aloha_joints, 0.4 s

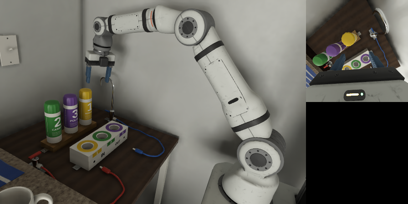R joints 8 38 66 0 69 21, 725 -94 259, 12 -1 -99, -49 -87 -5, 74. Torso joints 489. Base. Camera 164 598 562, 35 -85 -40, -89 -43 13
[0.143, 0.660, 1.149, 0.008, 1.207, 0.372, 0.67, 0.489, 0.000, 0.000, 0.000]

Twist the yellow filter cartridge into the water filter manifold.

[0.125, 0.906, 0.739, 0.005, 1.464, 0.105, 0.67, 0.489, 0.000, 0.000, 0.000]
